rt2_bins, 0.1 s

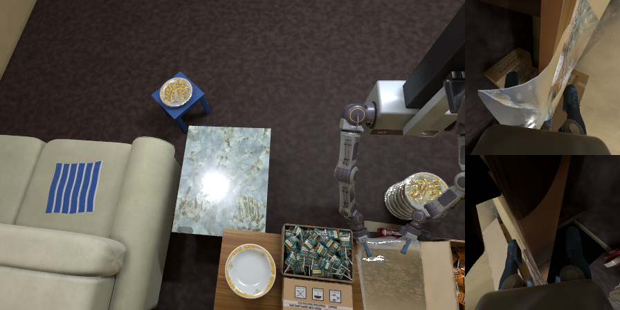R 561 -90 396, 80 36 -49, -45 -20 -87, 72. L 534 80 414, 79 -35 -50, 46 -20 87, 72. Base. Camera 666 -554 1987, -34 -14 -93, -8 99 -12

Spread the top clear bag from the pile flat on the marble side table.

0 128 128 128 128 128 128 2 128 128 128 128 128 128 135 128 128 128
